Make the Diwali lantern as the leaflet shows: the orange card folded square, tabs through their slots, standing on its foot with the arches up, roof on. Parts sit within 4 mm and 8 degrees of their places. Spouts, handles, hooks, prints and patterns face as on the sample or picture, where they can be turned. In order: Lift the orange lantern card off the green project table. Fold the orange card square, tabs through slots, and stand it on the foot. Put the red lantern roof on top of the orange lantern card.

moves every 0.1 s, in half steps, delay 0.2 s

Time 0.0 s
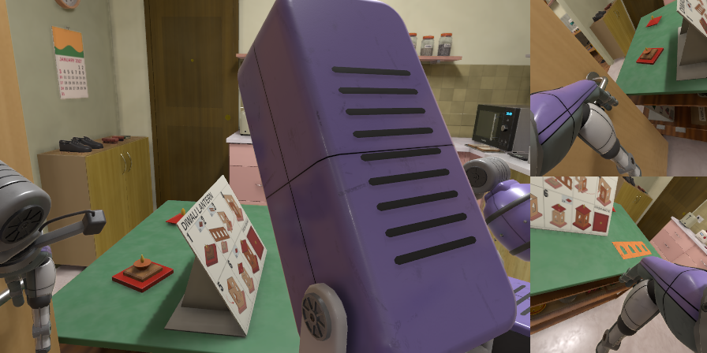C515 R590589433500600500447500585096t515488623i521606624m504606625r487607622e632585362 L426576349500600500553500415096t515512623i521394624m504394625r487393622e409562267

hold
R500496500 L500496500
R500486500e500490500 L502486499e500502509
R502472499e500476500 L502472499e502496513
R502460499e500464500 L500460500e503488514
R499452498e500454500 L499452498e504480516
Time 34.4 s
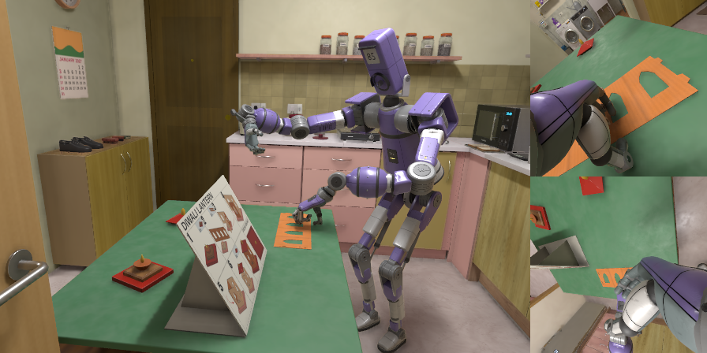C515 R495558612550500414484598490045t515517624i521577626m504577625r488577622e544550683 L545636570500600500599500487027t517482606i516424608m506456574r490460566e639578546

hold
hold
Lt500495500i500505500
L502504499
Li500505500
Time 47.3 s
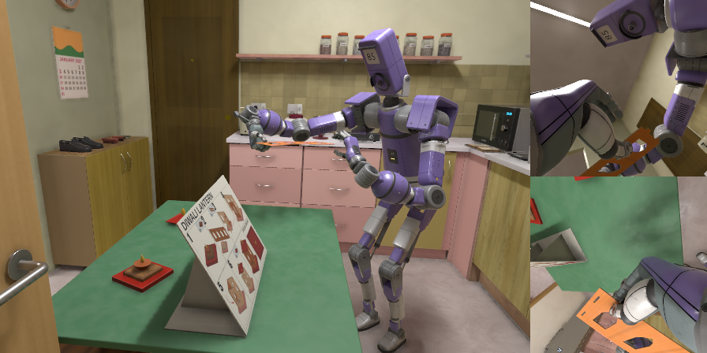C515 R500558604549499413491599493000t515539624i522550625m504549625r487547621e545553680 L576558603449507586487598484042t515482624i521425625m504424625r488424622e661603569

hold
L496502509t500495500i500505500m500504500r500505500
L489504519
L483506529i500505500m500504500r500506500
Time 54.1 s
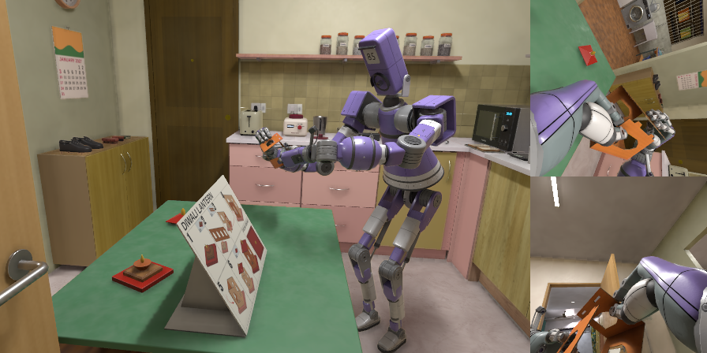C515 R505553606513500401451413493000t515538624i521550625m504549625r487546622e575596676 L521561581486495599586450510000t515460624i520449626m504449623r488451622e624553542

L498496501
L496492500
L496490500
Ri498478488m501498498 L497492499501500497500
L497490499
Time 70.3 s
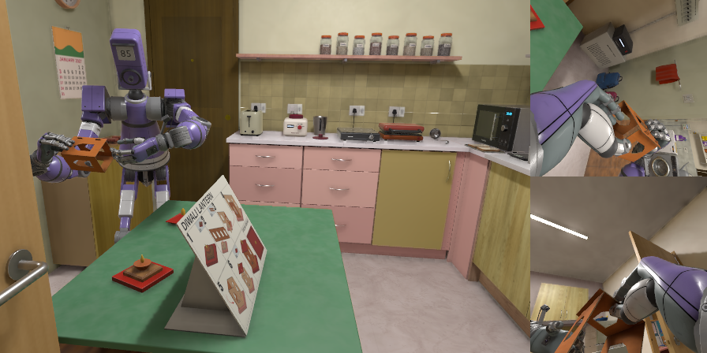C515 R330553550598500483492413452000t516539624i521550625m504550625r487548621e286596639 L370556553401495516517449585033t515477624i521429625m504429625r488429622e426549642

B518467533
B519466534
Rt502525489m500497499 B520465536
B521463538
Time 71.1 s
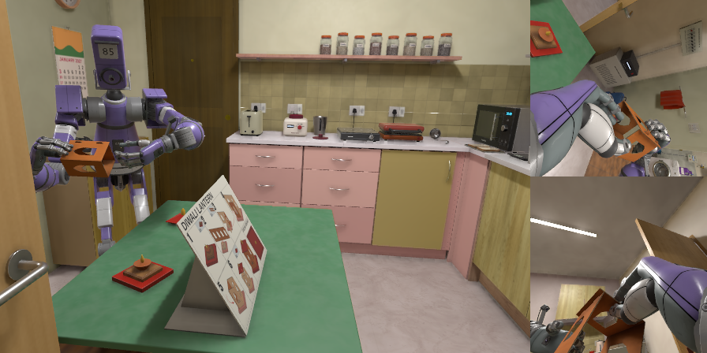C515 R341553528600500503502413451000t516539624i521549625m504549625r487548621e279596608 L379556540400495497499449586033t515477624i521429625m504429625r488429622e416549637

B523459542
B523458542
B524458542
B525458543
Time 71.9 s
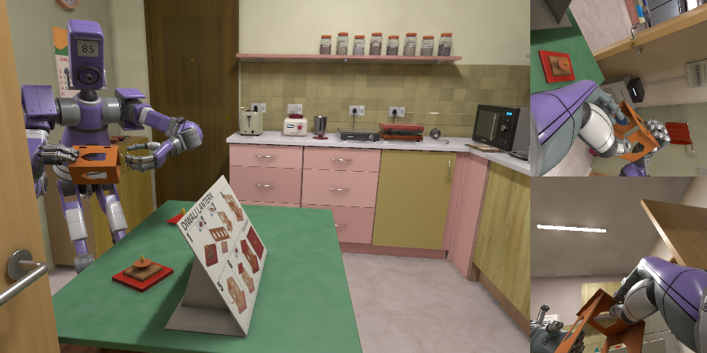C515 R358553505597500526513413453000t516539624i521549625m504549625r487548621e279596568 L392556525404495473479449584033t515477624i521429625m504429625r488429622e406549630

B523459541
B523460540
B522461540
B522461540
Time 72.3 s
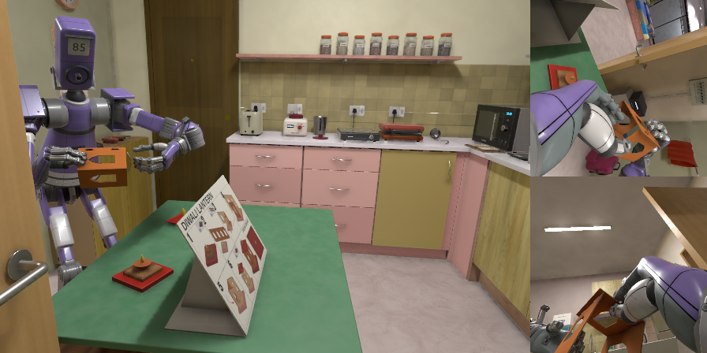C515 R368553496593500537519413455000t516539624i521549625m504549625r487548621e283596549 L400556520408495462469449580033t515477624i521429625m504429625r488429622e401549625

B522462539
B522462538
B520464535
B519466534
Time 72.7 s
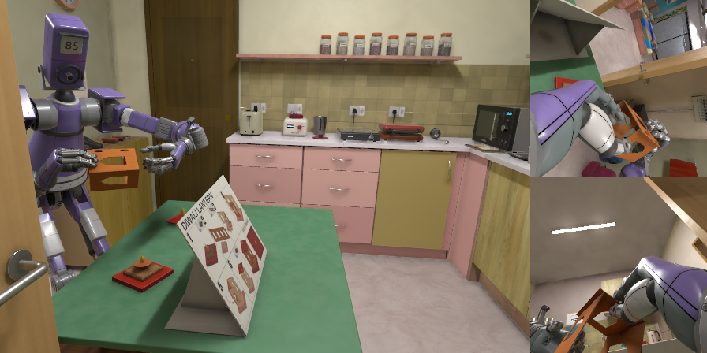C515 R380553488588500548524413457000t516539624i521549625m504549625r487548621e289596531 L408556516413495451460449576033t515477624i521429625m504429625r488429622e397549620

B519467534
B518468532
B517470530
B516471529
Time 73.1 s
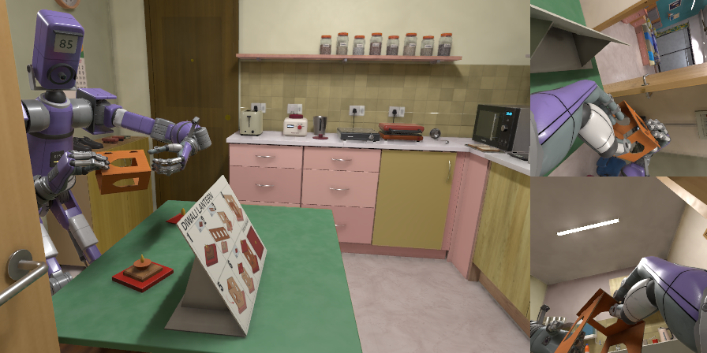C515 R390553482583500556528413460000t516539624i521549625m504549625r487548621e295596515 L416556512418495443453449572033t515477624i521429625m504429625r488429622e394549615

B515473527
B513475525
B513476524
B512479521
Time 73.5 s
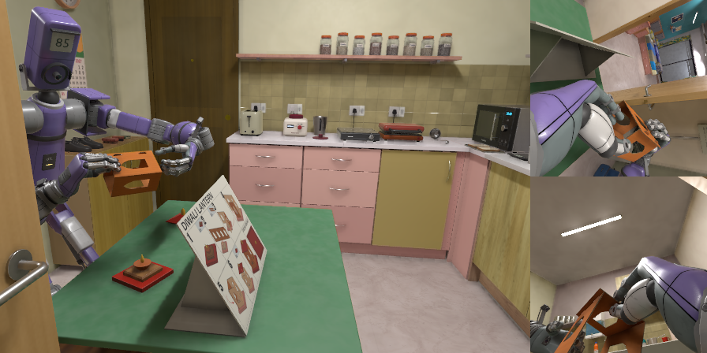C515 R399553478578500563531413462000t516539624i521549625m504549625r487548621e302596503 L422556510423495437447449568033t515477624i521429625m504429625r488429622e392549611

B511480520
B509483517
B508484515
B507487513
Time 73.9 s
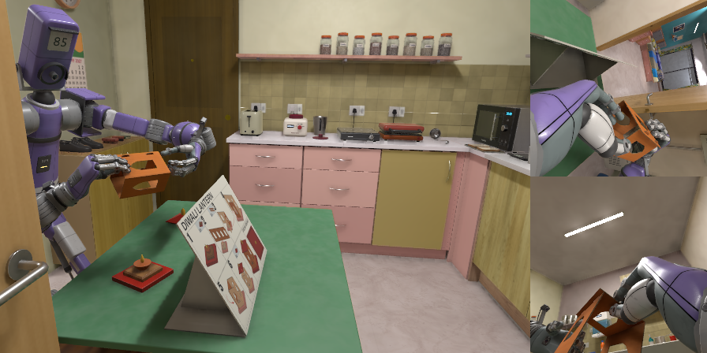C515 R406553476574500567533413464000t516539624i521549625m504549625r487548621e308596494 L427556509427495432443449565033t515477624i521429625m504429625r488429622e391549607

B506489511
B505492509
B503494506
B502496504
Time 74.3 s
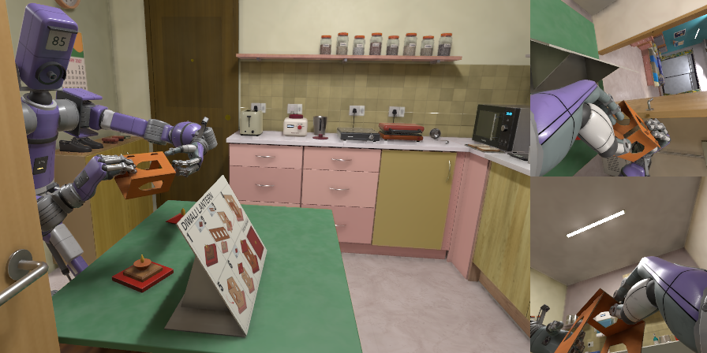C515 R410553474571500570535413465000t516539624i521549625m504549625r487548621e311596489 L430556509429495429441449563033t515477624i521429625m504429625r488429622e390549605

hold
hold
hold
hold
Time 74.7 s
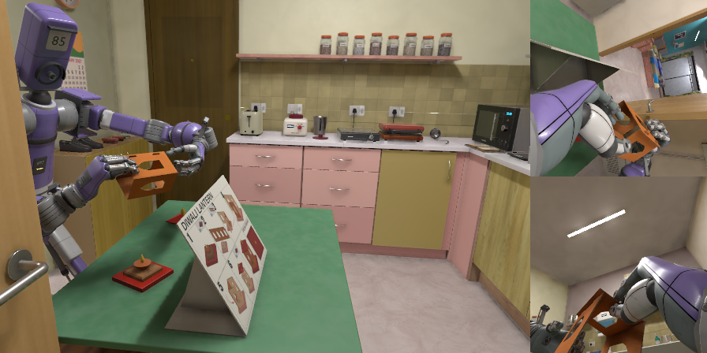C515 R411553474571500571535413466000t516539624i521549625m504549625r487548621e313596487 L431556509430495429440449562033t515477624i521429625m504429625r488429622e390549605

R500500500497502504500 L499504507503500496500
R502500499496502509500 L499508516504502491500
R504500498492504515500 L497516533510504484500
R506500499489508523500 L493524544514508475500
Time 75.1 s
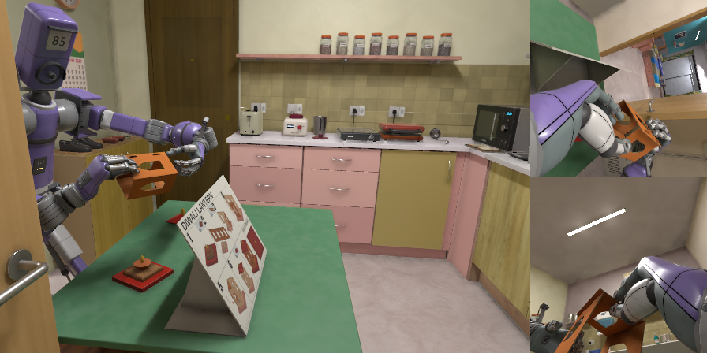C515 R411553474571502570536413466000t516539624i521549625m504549625r487548621e312596487 L431556510430497429440450562033t515477624i521429625m504429625r488429622e390549605

R510502497483510533500m500497498r501497499 L492532560521508467500
R513504498479512542500 L490538573525510460500
R513506498478514545500 L489544580526512455500
R513510500476516546500 L487550581526514455500
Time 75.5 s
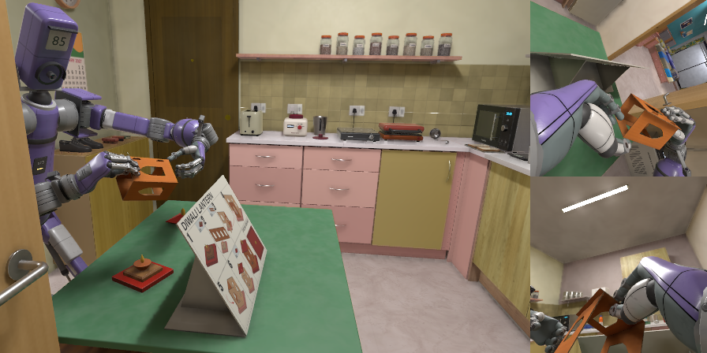C515 R413555474572523565551419472000t515539624i521549625m504549625r488548622e308594480 L429563520428519433433455559033t515477624i521429625m504429625r488429622e390548613

R515514499476516546500 L488552578528514454500e485480573
R517520498476516546500 L488554578528512454500
R519524497476518546500 L486554574528512454500
R519528497476518546500 L485560575529514456500
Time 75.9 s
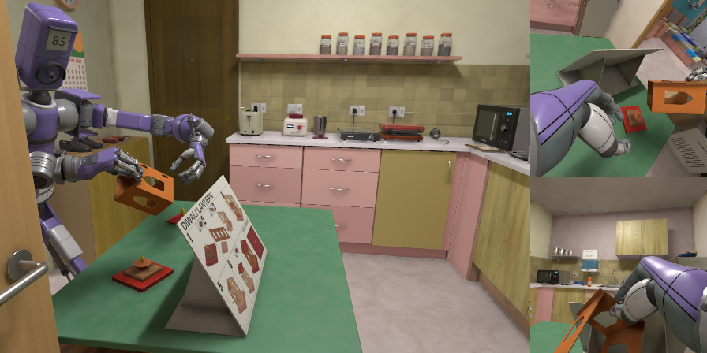C515 R416558473566556551573435478000t515539624i521549625m504550625r488548622e302584464 L427575537435554447425467558033t515477624i521429625m504429625r488429622e388545629

R521530496476518546500 L485562575528514454500
R521536496476518546500 L485564573528514454500
R521540498474520547500 L485568571528514454500
R521546498474520547500 L484570569528514454500
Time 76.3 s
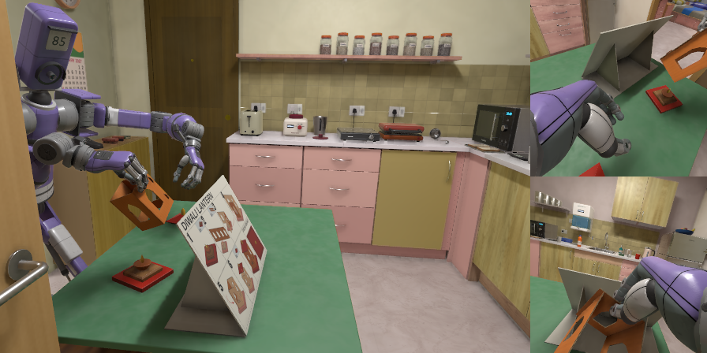C515 R419566472548581532587457477000t515539624i521549625m504550625r488548622e308575459 L424588553453581465422480559033t515477624i521429625m504429625r488429622e384543643

R522548500476518546500 L483570567526514455500e470496547
R520548499479518542500 L484566562526512458500
R518542500481516537500 L487558554522510464500
R515536499483512529500 L490546541519508470500
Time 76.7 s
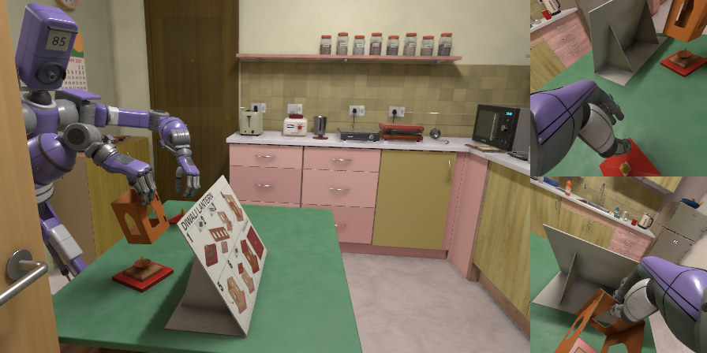C515 R422576470522597512594483470000t515539624i521549625m504550625r488548622e320568462 L422603568480597487424493564033t515477624i521429625m504429625r488429622e377542654

R511524499488508520500 L494532528512506480500
R506518499493506513500 L496522518509504487500
hold
L499504503
